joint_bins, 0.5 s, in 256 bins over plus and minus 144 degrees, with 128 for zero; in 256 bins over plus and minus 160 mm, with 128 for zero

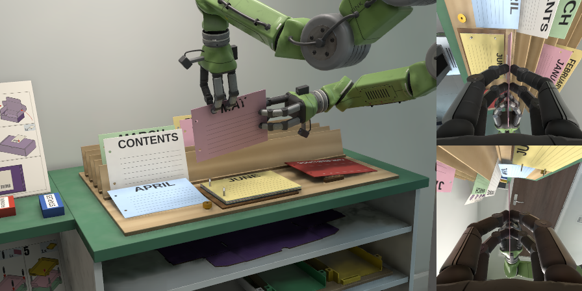R joints -16 -3 31 49 -119 86 -48, 456 160 989, 0 99 -14, -98 -3 -19, 0, tips 18 -5 146, 18 6 146, -18 6 146, -18 -5 146. L joints 21 -38 78 73 145 129 -63, 443 282 1036, 23 -13 -97, 97 4 22, 0, tips 18 7 147, 18 -7 148, -18 -8 147, -18 7 147. Torso joints 846. Base. Camera -649 799 1257, 88 -41 -25, -43 -90 -3

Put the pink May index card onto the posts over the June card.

128 128 128 128 128 128 128 1 128 131 125 128 125 124 128 125 124 128 130 125 128 128 128 128 128 128 128 30 128 136 128 128 120 127 128 122 129 128 136 129 128 128 128 128
